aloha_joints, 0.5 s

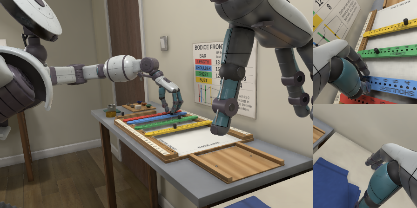R joints 64 137 -45 104 -34 42 150, 479 -710 268, 0 0 -100, 100 0 0, 119, tips 21 -14 152, 30 130 154, 6 130 155. L joints 116 63 -77 106 93 -58 -10, 751 250 53, 1 0 -100, -63 77 -1, 17, tips 21 -40 153, 30 -76 155, 6 -78 155. Torso joints 278. Camera 224 -984 363, 34 92 -20, 93 -36 -6
[2.028, 1.106, -1.347, 1.854, 1.618, -1.011, -0.177, 0.14, 0.021, -0.040, 0.153, 0.030, -0.076, 0.155, 0.006, -0.078, 0.155, 1.125, 2.389, -0.783, 1.822, -0.591, 0.727, 2.626, 1.00, 0.021, -0.014, 0.152, 0.030, 0.130, 0.154, 0.006, 0.130, 0.155, 0.278]

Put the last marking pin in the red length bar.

[2.022, 1.274, -1.304, 1.992, 1.681, -1.034, -0.205, 0.15, 0.022, -0.040, 0.153, 0.030, -0.077, 0.155, 0.006, -0.077, 0.155, 1.125, 2.388, -0.783, 1.822, -0.591, 0.727, 2.626, 1.00, 0.021, -0.014, 0.152, 0.030, 0.130, 0.154, 0.006, 0.130, 0.155, 0.278]
